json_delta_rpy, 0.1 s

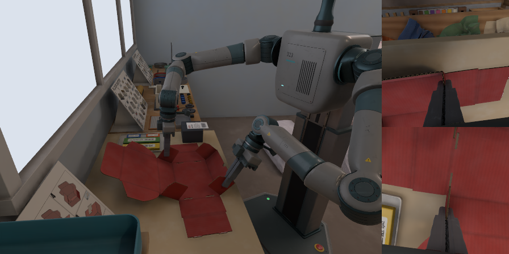R 630 -189 62, 6 -2 -100, 25 97 -1, 2. L 496 93 61, 46 -12 -88, 25 97 0, 2. Base. Camera 915 667 644, -38 -81 -45, -91 42 1

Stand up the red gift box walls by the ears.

{"right": {"position": {"x": -3.7, "y": 1.4, "z": 0.6}, "rotation": {"roll": -1.2, "pitch": -3.9, "yaw": 0.0}, "grip": 0.00}, "left": {"position": {"x": 4.5, "y": -0.5, "z": 0.4}, "rotation": {"roll": 0.9, "pitch": 4.0, "yaw": 0.1}, "grip": 0.00}}
